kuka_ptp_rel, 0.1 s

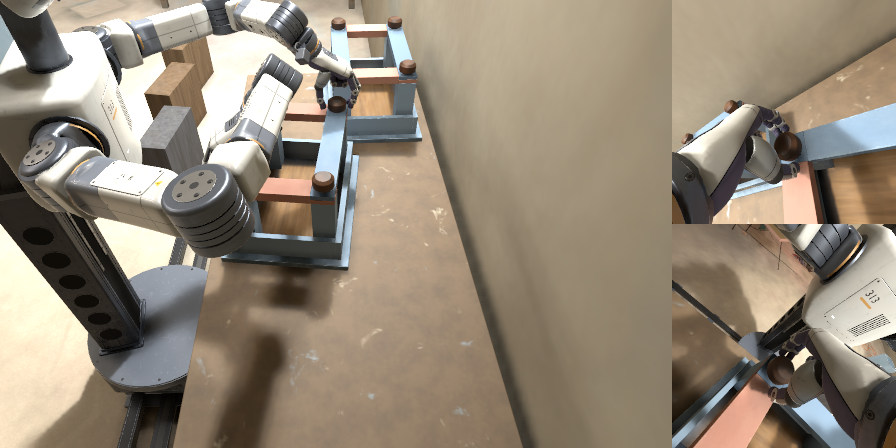R joints 107 45 -95 113 139 -101 -103, 347 -166 218, 0 0 -100, -100 8 0, 53, tips 15 13 125, 23 80 125, 6 80 125, -10 41 65, -21 39 59. L joints 91 26 -77 96 59 -87 64, 612 49 218, 0 0 -100, -100 6 0, 51, tips 15 -14 124, 24 -80 125, 6 -80 126, -10 -41 64, -22 -40 58. Torso joints 550. Camera 380 -898 821, 16 67 -73, 97 -24 -1

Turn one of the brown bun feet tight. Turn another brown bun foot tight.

R: PTP_REL {A1 -0.31, A2 -0.90, A3 0.27, A4 -0.13, A5 -0.25, A6 -1.36, A7 -1.43}
R: SET_ring({ring_x 0.0, ring_y -1.2, ring_z 0.2})
L: PTP_REL {A1 0.01, A2 -0.79, A3 -0.12, A4 -0.40, A5 -0.56, A6 -1.77, A7 2.84}
L: GRIP(51.4)
